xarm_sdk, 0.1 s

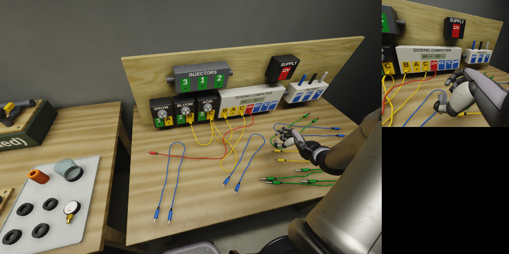R 427 -421 118, 54 51 -67, 77 -63 14, 13, tips 14 22 90, 14 58 92, 5 36 62, -8 34 55. Base. Head -12 48. Camera 127 -19 602, 66 -14 -74, -21 -98 0
arm.set_servo_cartesian([427.3, -421.5, 117.6, 167.9, -46.6, 59.6])
arm.set_gripper_position(135)
arm.move_thumb(13.7, 21.7, 90.0)
arm.move_index(14.1, 57.7, 91.7)
arm.move_middle(4.8, 36.4, 62.0)
arm.move_ring(-8.5, 33.6, 55.0)
base.move(0.0, 0.0, 0.0)
head.move(-12.0, 47.9)

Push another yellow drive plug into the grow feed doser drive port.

arm.set_servo_cartesian([389.4, -485.7, 97.5, 174.5, -39.8, 70.0])
arm.set_gripper_position(139)
arm.move_thumb(13.2, 21.5, 90.4)
arm.move_index(13.9, 58.4, 91.9)
arm.move_middle(4.8, 36.6, 61.5)
arm.move_ring(-8.5, 33.9, 54.6)
